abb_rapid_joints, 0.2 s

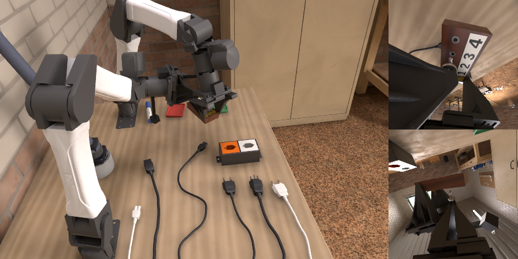R joints 74 10 118 -20 150 22, 316 91 163, 96 21 -16, -20 98 9, 3. L joints 41 20 81 64 86 -22, 356 52 116, 15 -21 -97, 89 46 4, 49. Camera 297 -698 617, 1 81 -59, 99 -7 -8
T_ROB_R: MoveAbsJ [74.2,10.5,118.3,-19.6,150.5,22.3], vmax, fine, tool0;
T_ROB_R: g_MoveTo 2.7;
T_ROB_L: MoveAbsJ [40.8,20.2,81.2,63.9,86.4,-21.9], vmax, fine, tool0;
T_ROB_L: g_MoveTo 49.4;

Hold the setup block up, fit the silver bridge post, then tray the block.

T_ROB_R: MoveAbsJ [73.7,11.0,118.3,-19.9,149.9,22.5], vmax, fine, tool0;
T_ROB_R: g_MoveTo 0.0;
T_ROB_L: g_MoveTo 39.4;
